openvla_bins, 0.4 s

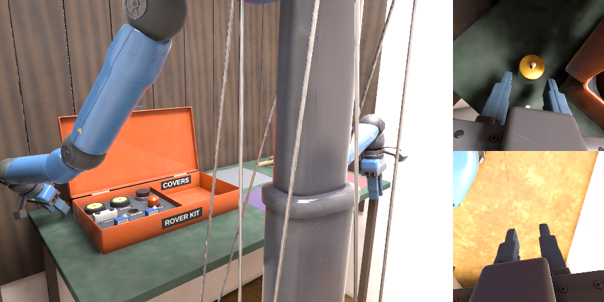R 486 139 1075, 14 97 18, 65 -23 72, 30. L -558 190 1095, 20 59 78, 95 8 -30, 44. Base. Camera 492, 1 -97 -24

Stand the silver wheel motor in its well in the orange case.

128 128 128 128 128 128 80 132 129 139 132 130 128 118 128 128 128
